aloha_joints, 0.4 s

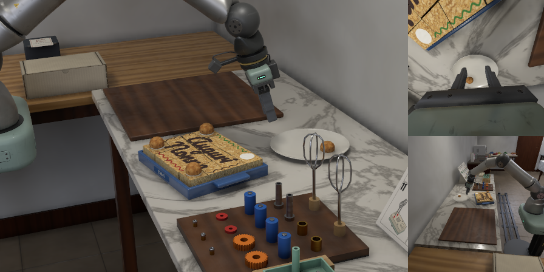R joints 3 48 -32 81 37 46 -35, 660 -243 895, 25 -5 -97, 20 98 0, 43. Torso joints 488. Base. Camera 112 -1575 1441, 26 89 -38, 95 -30 -5
[0.050, 0.839, -0.552, 1.406, 0.643, 0.806, -0.606, 0.39, 0.488, 0.000, 0.000, 0.000]

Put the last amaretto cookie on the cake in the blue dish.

[0.144, 1.104, -0.594, 0.915, 0.646, 0.975, -0.320, 0.39, 0.487, 0.000, 0.000, 0.000]
